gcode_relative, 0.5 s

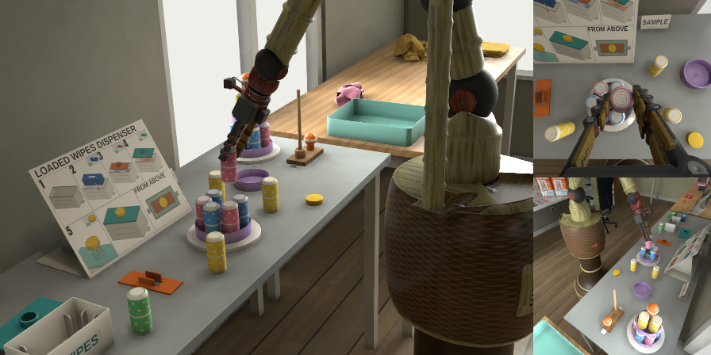R 574 256 233, 46 18 -87, 35 -94 -1, 38. Camera -828 1301 901, 71 -59 -39, -65 -75 -5

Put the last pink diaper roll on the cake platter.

G91 G1 X5.7 Y-9.6 Z-73.0 A-0.8 B2.4 C-6.0 S35.2
